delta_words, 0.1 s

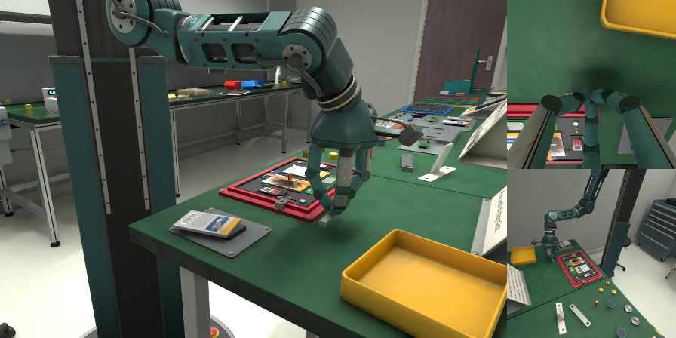R 129 213 482, -1 100 0, -92 0 -40, 2, tips 0 -8 152, 8 4 152, -9 5 153. Base. Camera 1054, 0 31 95, 100 0 0

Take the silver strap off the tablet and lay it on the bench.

R right 1 down 14 near 3 tipaway 0 close 2t500506497i492495495m510494494 B500500500
